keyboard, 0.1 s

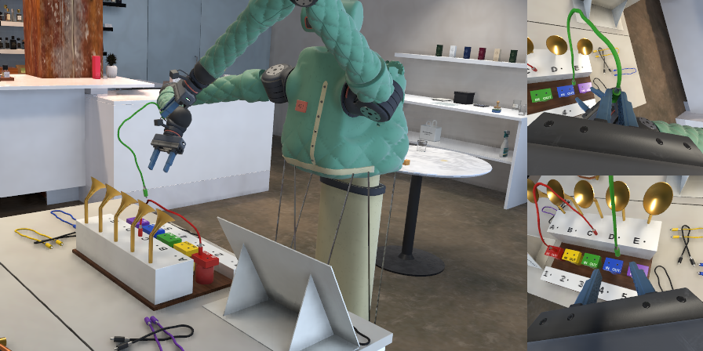R -337 486 1946, -25 76 -60, -93 0 38, 50. L -323 295 1963, -68 72 9, -25 -35 90, 12. Base. Camera 780, 2 25 97, 100 -6 0

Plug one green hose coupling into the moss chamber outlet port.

L> x12
